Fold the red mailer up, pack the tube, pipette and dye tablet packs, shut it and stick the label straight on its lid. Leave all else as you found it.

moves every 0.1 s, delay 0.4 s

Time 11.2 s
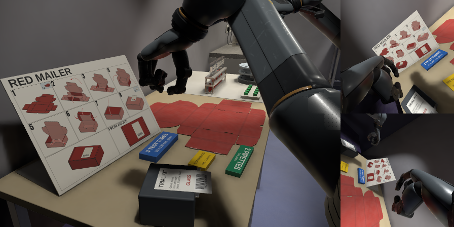C521 R570513485436575516428449452004t517531607i525561609m506544575r487540567e681544476 L496539379500600500588500453004t517468608i525439609m506456575r487460567e545537294

R476479497500507526500e492507498
R476489507498513520500e492507498
R477500517496518513500e491507498
R478511523493521506500e491506498
R480523526491523498500e491505499
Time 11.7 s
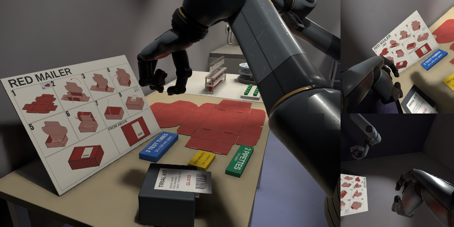C521 R553495474405529514468428439004t517531607i525561609m506544575r487540567e677545476 L496539379500600500588500453004t517468608i525439609m506456575r487460567e545537294

R483533526490522492500e491503500
R485545523489521485500e490502501
R489554519489520480500e490501501
R494561512490517475500e490500502
R499562505490513473500e489499503
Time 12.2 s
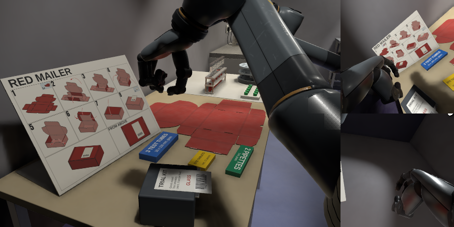C521 R542500485413522544459418459004t517531607i525561609m506544575r487540567e672547476 L496539379500600500588500453004t517468608i525439609m506456575r487460567e545537294

R503555500487510473500e487497504
R505543497483510476500e484495506
R506529494479510480500
R506516492476510484500e479490509
R506504490476511488500e478488509
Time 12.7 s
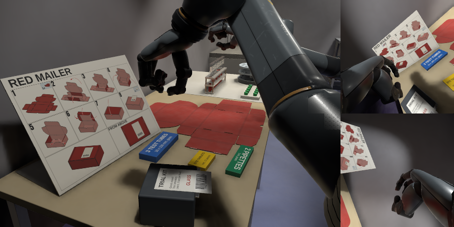C521 R539532493446561558422439491004t517531607i525561609m506544575r487540567e667548477 L496539379500600500588500453004t517468608i525439609m506456575r487460567e545537294

R506497488477511490500e479488508
R506493487479510491500e480488507
R506492487482509491500e482489506
R507492487485507492500e485490505
R507492488488506493500e488491504
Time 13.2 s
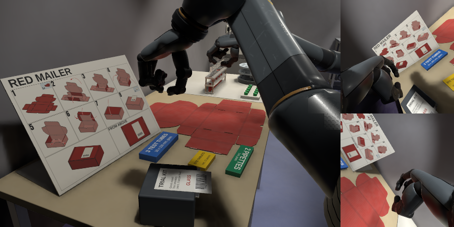C521 R543544488478592532409469526004t517531607i525561609m506544575r487540567e656543481 L496539379500600500588500453004t517468608i525439609m506456575r487460567e545537294

R506493490491504494500e490492503
R505494491493503495500e492493503
R504496494495502496500
R503497496497501497500
hold
